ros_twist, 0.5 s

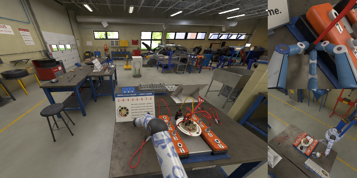R 683 112 49, 56 -66 -50, -69 -71 15, 11, tips 0 -16 145, 11 8 143, -8 7 143. Base. Camera 29 174 752, 86 22 -46, 25 -97 0

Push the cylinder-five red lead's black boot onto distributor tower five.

twist: {linear: {x: -0.004, y: 0.008, z: 0.007}, angular: {x: 0.00, y: 0.00, z: 0.00}}
gripper: {position: 0.000}
thumb: {thumb_x: 0.000, thumb_y: 0.013, thumb_z: -0.007}
index: {index_x: -0.012, index_y: -0.012, index_z: -0.007}
middle: {middle_x: 0.010, middle_y: -0.012, middle_z: -0.010}
cmd_vel: {linear: {x: 0.000, y: 0.000}, angular: {z: 0.000}}
